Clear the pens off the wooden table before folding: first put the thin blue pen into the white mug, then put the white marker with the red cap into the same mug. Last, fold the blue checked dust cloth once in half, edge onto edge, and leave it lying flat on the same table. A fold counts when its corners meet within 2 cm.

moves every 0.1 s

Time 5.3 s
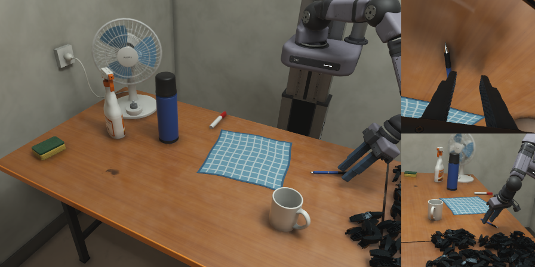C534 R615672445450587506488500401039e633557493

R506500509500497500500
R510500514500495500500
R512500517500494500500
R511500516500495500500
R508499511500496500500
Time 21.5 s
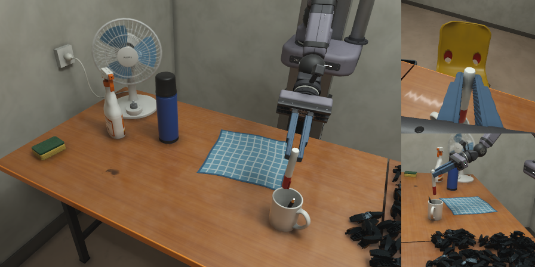C534 R556620396470546416405496531016e592531506

R501499498499500500500
hold
hold
hold
R499505501
R499512502
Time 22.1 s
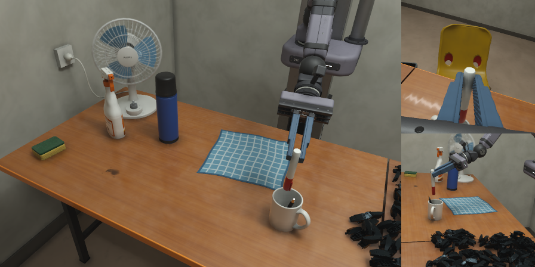C534 R556620396470545416405497531016e592532505

R498521502
R498530503
R497534504
R497536505
R497534504
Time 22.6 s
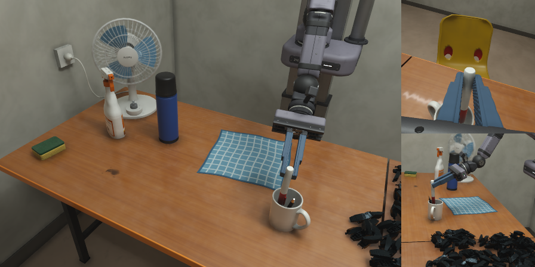C534 R555636398470545416405497531016e589541500

R498530504
R498524503
R498518503
R499512502
R499507501500500500522
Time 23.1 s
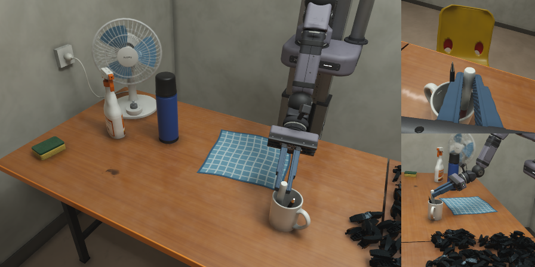C534 R554649400471545416405497531016e587550496

R500503500
hold
hold
hold
hold
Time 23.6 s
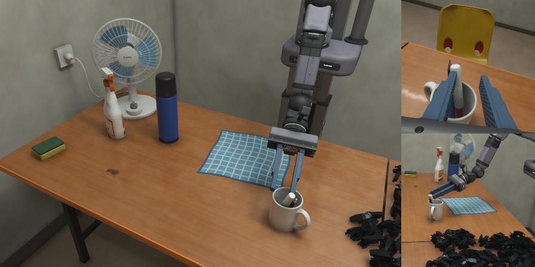C534 R554649400471545416405497531038e587551496

hold
hold
hold
hold
R500496502
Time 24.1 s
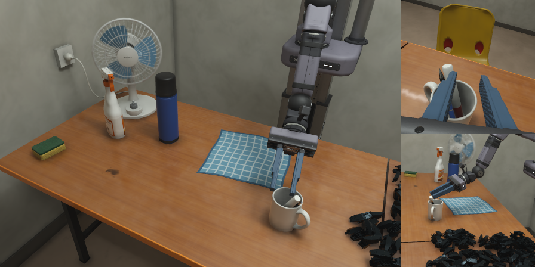C534 R554649400471545416405497531038e587551496

R501491505
R503483508
R503477512501500500500
R499477517504501500500
R491483522507501500497
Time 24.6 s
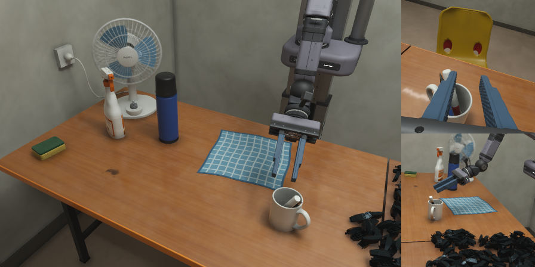C534 R554640405470547417405496532038e588540501

R481494527513502499500
R472507531518503498500
R465517535522504497500
R462523536523504496497
R471518527517502497500
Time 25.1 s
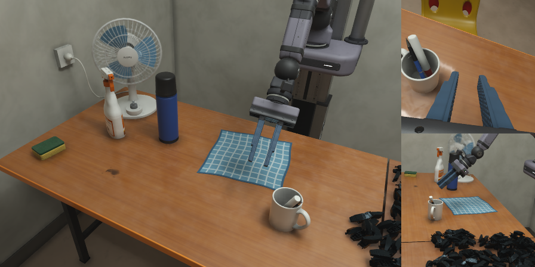C534 R539644422469573439407488534032e583533509

R484511516510501498500
R490507510506501498500
R488507510505501498500
R487507511505501498500
R489507510505500498500
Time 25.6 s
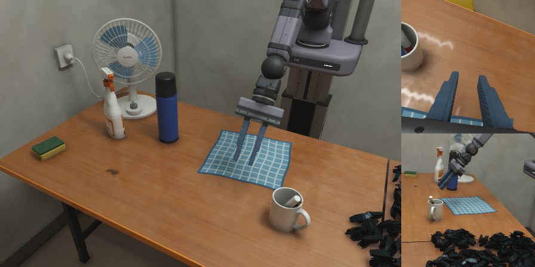C534 R531649429470582451407487534032e579534509

R491506509505500498500
R490506509505501497500
R481512518509501495500
R468520531515501492497
R460524538517501490500
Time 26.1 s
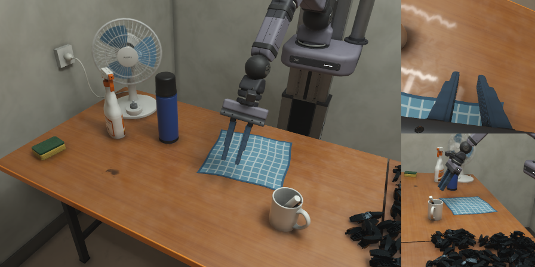C534 R521655439477591465406489533029e572540510

R460525539516501489500
R465525535514500489500
R471526528510500491500
R479525520506500494500
R486522512503500496500
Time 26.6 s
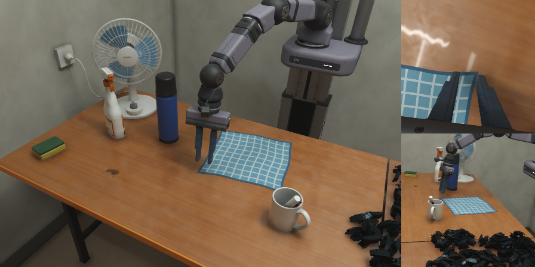C534 R504669455495599487405499532029e557563511

R492517506
R497513502
R499507500
hold
hold
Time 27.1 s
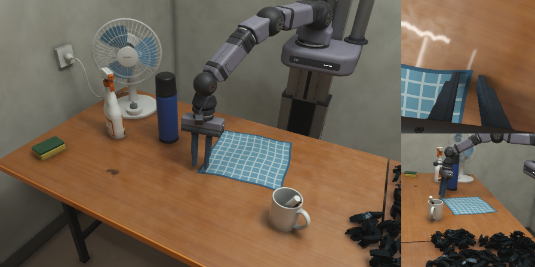C534 R502675457496599488405500532029e555570512

hold
R501502500
R501504500
R502505501
R502505501
R501505501
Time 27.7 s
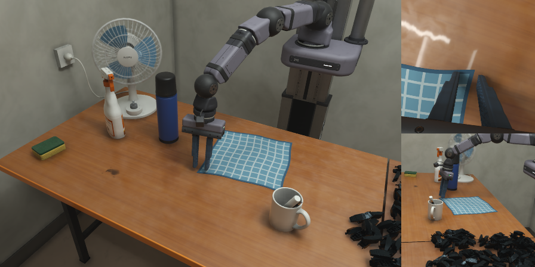C534 R502677457496599488405500532029e555571512

R500506500
R500506500
R500506500
R500505500
R500500500
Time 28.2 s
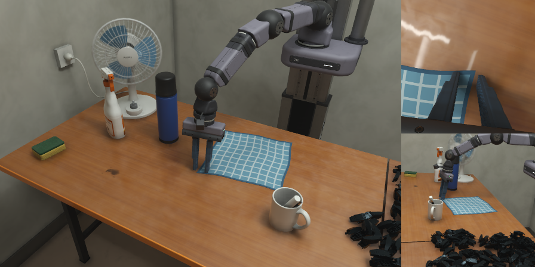C534 R503680457496599487405500532029e555573512

hold
hold
hold
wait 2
R500501500
R500501500500500500489
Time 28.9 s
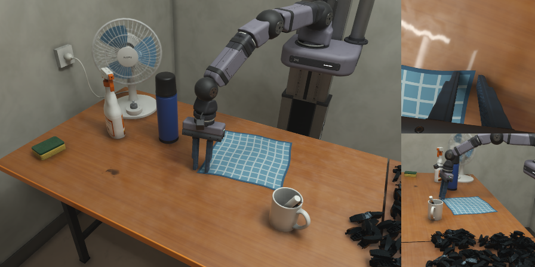C534 R503680457496599488405500532029e555573512

R502501499
R504501498501500500488
R505501498
R505501498500500500495
R506501498
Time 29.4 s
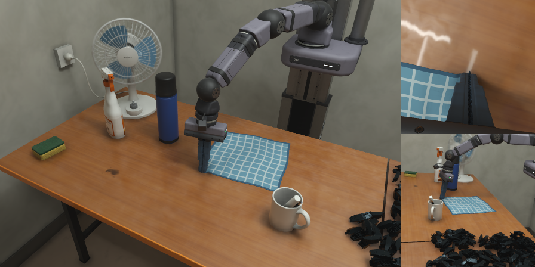C534 R504679457496599488405500532002e556572511

R506501498
hold
R501500500
R501495500
R502488499
